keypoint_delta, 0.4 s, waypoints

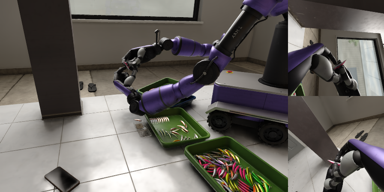R -113 313 1283, -51 47 -72, -78 12 62, 0, tips 28 65 195, 32 96 198, 11 78 112, -17 74 100, -38 72 91. L -103 328 1299, 22 -64 73, 90 -16 -41, 10, tips 29 -56 196, 30 -107 199, 11 -76 130, -17 -70 115, -37 -68 104. Camera 625, 1 39 92, 100 -2 0

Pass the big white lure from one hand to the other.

R500501500504499497497500503t500502499i500497498m500500501r500500500l501500500 L500500500491502504508499496t500495500i501510499m500500500r500500500l500499500
